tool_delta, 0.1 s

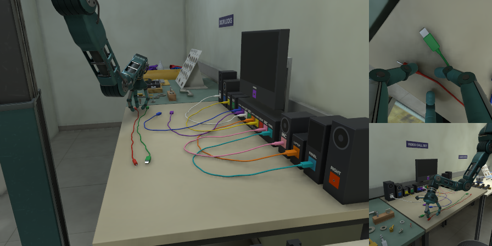R -244 337 1354, 0 100 0, 43 0 -90, 48, tips 0 -35 152, 15 9 152, -39 23 152. Base. Camera 1210, -1 30 95, 100 3 0

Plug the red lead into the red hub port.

R500499498500500500499t500501500i500500500m501500500
